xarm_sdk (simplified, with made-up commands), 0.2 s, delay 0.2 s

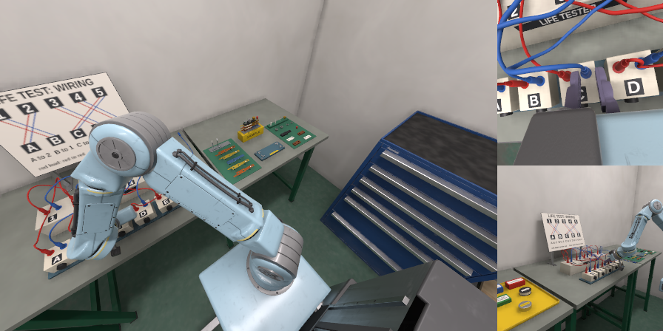R 501 368 930, 77 -1 -64, -1 -100 1, 21. Base. Camera 3 137 1497, 54 -40 -74, -60 -80 0
arm.set_servo_cartesian([500.7, 368.0, 929.9, 179.4, -50.2, -0.3])
arm.set_gripper_position(244)
base.move(0.0, 0.0, 0.0)

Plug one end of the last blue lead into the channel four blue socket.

arm.set_servo_cartesian([486.5, 369.3, 1009.0, 179.4, -50.2, -0.3])
base.move(0.1, 0.2, 0.0)
